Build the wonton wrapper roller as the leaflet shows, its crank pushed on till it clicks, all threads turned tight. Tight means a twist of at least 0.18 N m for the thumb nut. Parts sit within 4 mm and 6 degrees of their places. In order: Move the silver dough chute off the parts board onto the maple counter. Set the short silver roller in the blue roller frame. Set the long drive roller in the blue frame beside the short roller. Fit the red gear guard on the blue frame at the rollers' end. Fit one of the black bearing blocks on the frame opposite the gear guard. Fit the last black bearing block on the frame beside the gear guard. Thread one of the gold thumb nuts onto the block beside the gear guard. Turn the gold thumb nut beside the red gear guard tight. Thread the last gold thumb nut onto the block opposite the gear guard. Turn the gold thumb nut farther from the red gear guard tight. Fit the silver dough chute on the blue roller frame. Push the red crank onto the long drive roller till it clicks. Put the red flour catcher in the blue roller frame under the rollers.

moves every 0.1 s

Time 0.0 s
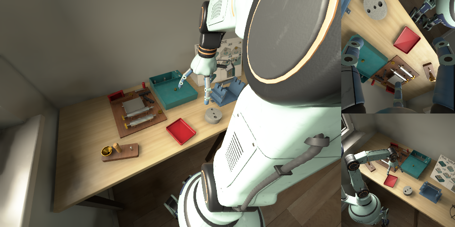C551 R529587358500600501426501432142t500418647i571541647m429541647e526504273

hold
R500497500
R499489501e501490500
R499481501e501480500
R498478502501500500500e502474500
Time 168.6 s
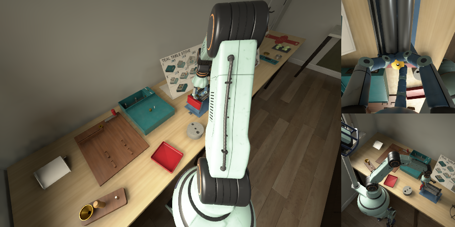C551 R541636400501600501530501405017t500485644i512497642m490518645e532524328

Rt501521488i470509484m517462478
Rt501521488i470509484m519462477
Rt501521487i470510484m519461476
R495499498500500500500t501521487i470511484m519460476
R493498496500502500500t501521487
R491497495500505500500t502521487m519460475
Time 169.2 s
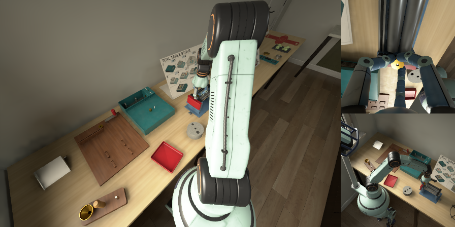C551 R541636400501600501537501407017t500485644i512499643m487517645e532524328

R491497495500507500500t500521488i474494482m527475479
R498499499500499500500
hold
hold
hold
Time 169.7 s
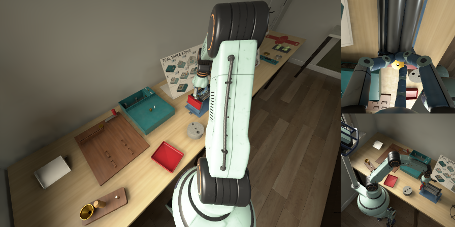C551 R542636400501600501535501406017t500485644i512496642m490519645e532524328

Ri476497484m524472479
R499500499500500500500
hold
hold
Ri477499485
R500500500500500500500
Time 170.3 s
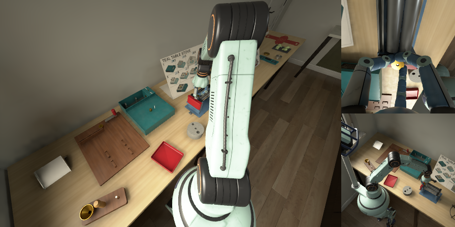C551 R542636400500600501533501406016t500485644i511495641m490519645e532524329

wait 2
Ri477499487m523471479
hold
Rt500512494i488498493m515483490
Rt500501499i499500499m502498499
Rt500498500i502501500m499501500
Rt500496500i503502500m497501500
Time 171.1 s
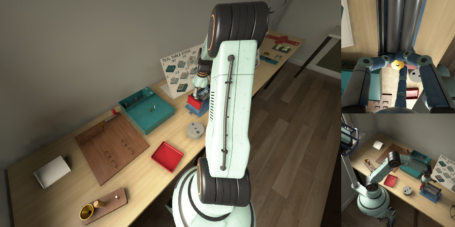C551 R542636400500600501533501406020t500484644i513495642m489521645e533524329

Rt500493500i508508501m493500500
Rt500491501i511514503m490498501
Rt500494502i508514504m490495501
Rm495494501
R499499499500489500500t500499501i501505502m498495501
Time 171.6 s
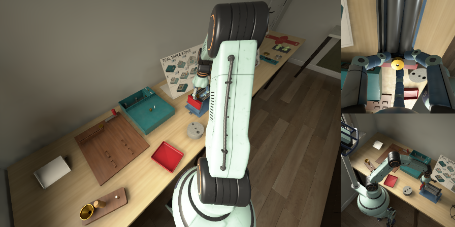C551 R542636400500600501533501406036t500474646i523510645m478516646e533524329

R498498498500468500500
R497498498500453500500
R498499499500447500500
R499499499499448500500i500501500
R499499499499448500500
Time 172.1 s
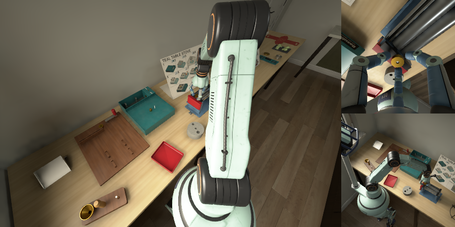C551 R541635400501600501587500450036t500474646i523513646m477514647e532524328

R499499500500448500500
R499499499500447500500
R499500499499447500500
R499500499499448500500
R499500500499447500500
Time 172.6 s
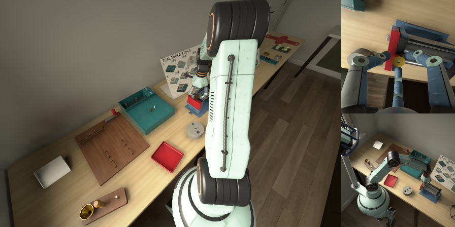C551 R541635399501600501585499553037t500474646i523513646m477514647e532523327

R500499500500447500500
R500500500500447500500t500510500i491495500m509494500
R500500500499448500500t500503499i497498499m504497498
R500500500499458500500t500511496i486492494m515491493
R500500500500478500500t500504500i496498500m501500499
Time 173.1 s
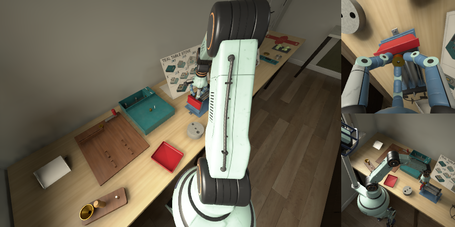C551 R541635399501600501508499600024t500481645i517510645m481509646e532523327

R499500500500494500500t500499502i503501502m500502501
Rt500506497i491493495m513496495
Rt500516491i478486485m526487485
Rt500520488i473484481m529484480
R500500499500502500500t500518490i476487484m526485483
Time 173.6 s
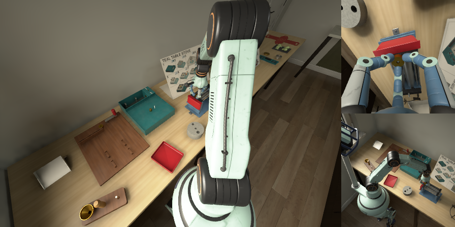C551 R540635399501600501503499600021t500483645i515509645m483510646e531523327

R500499499500518500500t500514493i481489489m521488488
R499499499500538500500t500516491i479487486m523485485
R499499500500548500500t500518489i475487483m525482481
R499499500501550500500t500521488i470488480m526479479
R499499501501550500500i468491480m524479481
